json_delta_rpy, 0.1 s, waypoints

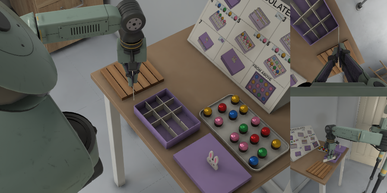R 568 278 94, 0 1 -100, -85 52 0, 1. Base. Camera 99 -472 1054, 36 53 -76, 82 -57 0

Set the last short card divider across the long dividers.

{"arm": {"position": {"x": 10.6, "y": -53.7, "z": -0.1}, "rotation": {"roll": -0.5, "pitch": 0.2, "yaw": -17.6}, "grip": 0.00}, "base": {"forward": -0.6, "left": 0.3, "turn_left": 0.0}}
